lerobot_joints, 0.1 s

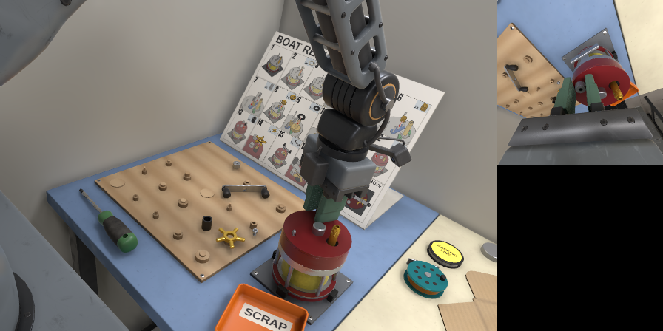R joints 12 40 101 0 40 -168, 520 -98 110, 0 0 -100, -41 -91 0, 20. Torso joints 519. Base. Camera 58 -277 455, 70 49 -52, 64 -75 15
{"j1.pos": 12.1, "j2.pos": 39.7, "j3.pos": 100.5, "j4.pos": 0.2, "j5.pos": 39.9, "j6.pos": -168.0, "grip.pos": 22, "t1.pos": 519.1, "forward.pos": 0.0, "left.pos": 0.0, "turn_left.pos": 0.0}

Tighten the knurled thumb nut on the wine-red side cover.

{"j1.pos": 12.1, "j2.pos": 39.7, "j3.pos": 100.5, "j4.pos": 0.2, "j5.pos": 39.9, "j6.pos": -167.9, "grip.pos": 0, "t1.pos": 519.1, "forward.pos": 0.2, "left.pos": 0.0, "turn_left.pos": 0.0}
